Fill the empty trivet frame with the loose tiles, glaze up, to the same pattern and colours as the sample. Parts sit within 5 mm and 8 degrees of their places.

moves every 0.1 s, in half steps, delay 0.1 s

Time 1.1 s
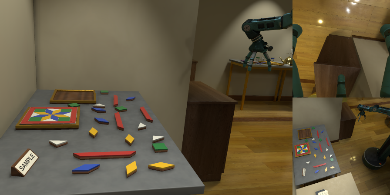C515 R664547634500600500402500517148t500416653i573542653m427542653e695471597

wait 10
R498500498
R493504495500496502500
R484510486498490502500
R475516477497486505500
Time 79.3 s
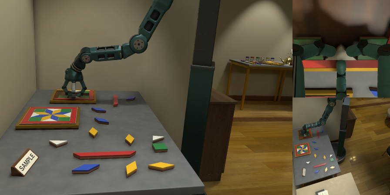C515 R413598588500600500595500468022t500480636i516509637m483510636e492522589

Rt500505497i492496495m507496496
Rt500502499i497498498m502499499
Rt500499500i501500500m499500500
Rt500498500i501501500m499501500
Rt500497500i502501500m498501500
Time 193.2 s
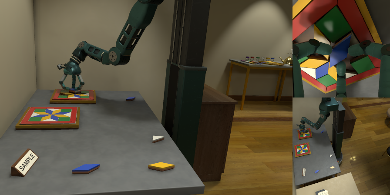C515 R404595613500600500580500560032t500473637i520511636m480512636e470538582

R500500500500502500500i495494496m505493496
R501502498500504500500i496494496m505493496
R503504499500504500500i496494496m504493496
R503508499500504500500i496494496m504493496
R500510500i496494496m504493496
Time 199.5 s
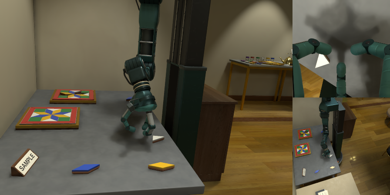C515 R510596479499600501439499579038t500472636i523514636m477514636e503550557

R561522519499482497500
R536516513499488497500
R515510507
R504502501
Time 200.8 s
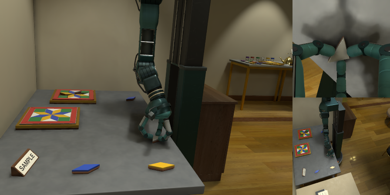C515 R517602481500600500434500575023t500479635i517510635m483510635e503550560

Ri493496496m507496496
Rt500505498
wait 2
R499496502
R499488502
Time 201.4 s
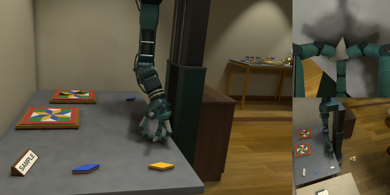C515 R517601481500600500433500575022t500480636i517510635m484509635e503550560

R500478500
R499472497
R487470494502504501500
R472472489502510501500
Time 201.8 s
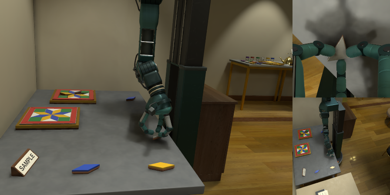C515 R516596480500600500434500575022t500479637i516509635m484509635e503550558

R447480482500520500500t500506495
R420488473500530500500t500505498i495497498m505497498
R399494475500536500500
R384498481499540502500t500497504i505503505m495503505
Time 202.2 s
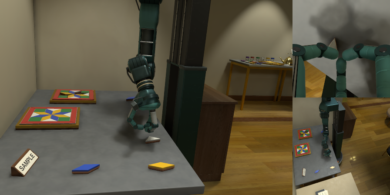C515 R497592475501600500455500589006t500486633i509505631m491505632e503550554

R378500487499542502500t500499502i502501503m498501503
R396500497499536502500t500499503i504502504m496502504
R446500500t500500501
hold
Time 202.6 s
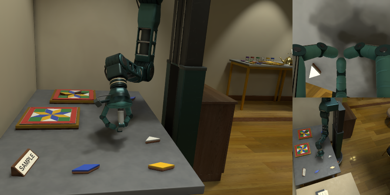C515 R479592474501600500474500596013t500485636i513507636m488507636e501549550

hold
R502500501500500500500m499501500
R508500500500498500500t500494500i506503500m494503500
R521500498t500488501i510506500m490506500
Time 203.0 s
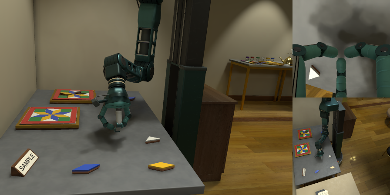C515 R480592474500600500473500596017t500483636i514508636m486508636e501549550

R547500498499494502500i510506500m491505500
R569502500500488500500t500494500
R589504504500486500500m497502500
R598506509500486500500
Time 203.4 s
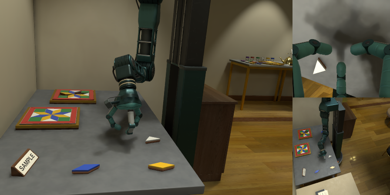C515 R497593474499600500465500594038t500472637i524514636m477514636e503550554

R590510515500486500500
R574510517501488498500
R554510515501490498500
R532508510
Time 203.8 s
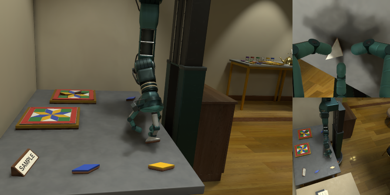C515 R511595477499600500457499590039t500472637i524514636m476514636e503550558

hold
R504500501
R500500500
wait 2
R500506500
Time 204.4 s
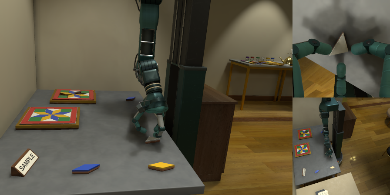C515 R513596478500600500457500590039t500472637i524514636m476514636e503550559

R500512500
R500520500
R500526500
R499522502
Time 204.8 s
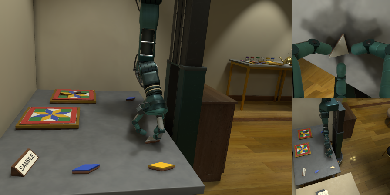C515 R513600478500600500457500590039t500472637i524514636m476514636e503550559

R500514500498498499500
hold
R500500500500500500500
hold
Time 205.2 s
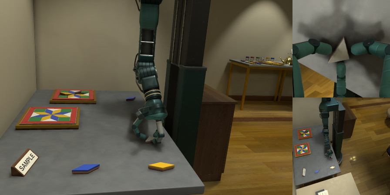C515 R513602478500600500456500590039t500472637i524514636m476514636e503550560

R500500500
Rt500504500i498499500m502499500
Rt500510500i493496500m507496500
Rt500511500i490494500m510494500
Rt500500499i499499499m501499499
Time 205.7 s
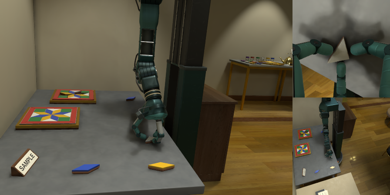C515 R513602478500600500456500590029t500479637i521512636m480512637e503550560

Rt500501498i497498497m503498497
Rt500503496i495497495m506497495
Rt500506497i492496496m508495496
hold
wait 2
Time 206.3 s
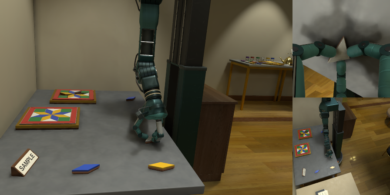C515 R513601478500600500456500590023t500481635i517510635m483510635e503550560

R500496500
R500488500
R500478500
R498472499
R487470496500504500500
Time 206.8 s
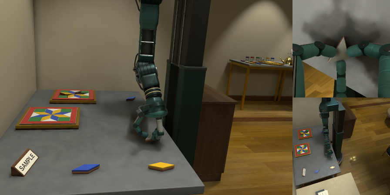C515 R513598478500600500456500590022t500481635i517510635m483510636e503550559

R472472489500510500500
R447480483500518500500
R420488480500526500500
R399494481502532501500
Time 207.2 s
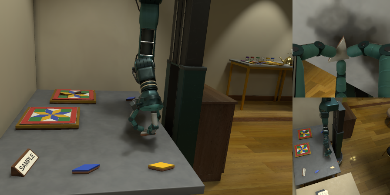C515 R504593475500600500466500594022t500481635i517510635m483510636e503550556

R385498487502534501500
R378498496500534500500
R379500504499536502500
R380500515499536502500
